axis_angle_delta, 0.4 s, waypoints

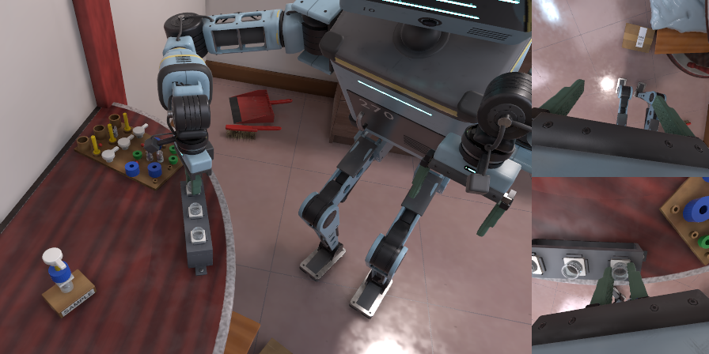R 493 -294 79, 1 -1 -100, -40 -92 0, 23. L 380 206 297, 0 0 -100, 0 -100 0, 110. Base. Camera 961 229 805, -59 -40 -70, -63 77 9

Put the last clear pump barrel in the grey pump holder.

right position: 0.0 0.0 0.4; rotation: 0.20 0.95 -0.24 0.6; gripper: 3.3
left position: 0.0 0.0 0.0
base: 0.0 0.0 0.0
